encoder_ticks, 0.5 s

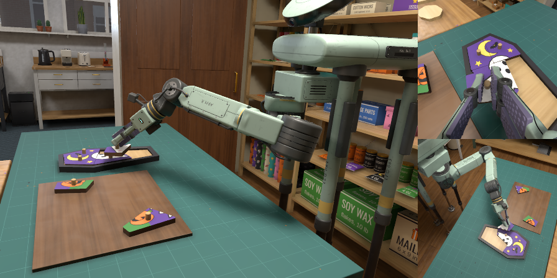R joints -75 97 74 126 102 56 -36, 767 -3 97, 70 -30 -64, -40 -92 0, 11. Torso joints 582. Base. Camera 710 969 393, -22 -93 -29, -98 22 5
1200,3154,2895,3476,3213,2681,1634,11,582,0,0,2048

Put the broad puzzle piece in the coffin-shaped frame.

1244,3083,2875,3359,2979,2678,2044,0,582,0,0,2048
